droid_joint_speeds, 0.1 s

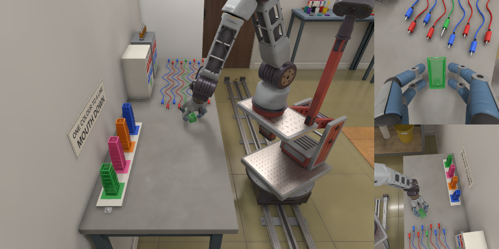R joints -1 24 132 -50 41 -127, 677 -121 38, -7 -51 -86, -99 14 0, 44, tips 18 -30 147, 18 31 147, -18 31 147, -18 -31 146. Torso joints 382. Base. Camera 1152 667 680, -39 -69 -61, -87 50 0

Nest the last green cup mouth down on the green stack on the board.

[0.01, 0.06, 0.01, -0.08, -0.05, 0.08, 0.72, 0.000, 0.020, 0.000, 0.000, -0.014, 0.000, 0.000, -0.013, 0.000, 0.000, 0.013, 0.000, 0.000, 0.000, 0.000, 0.00]
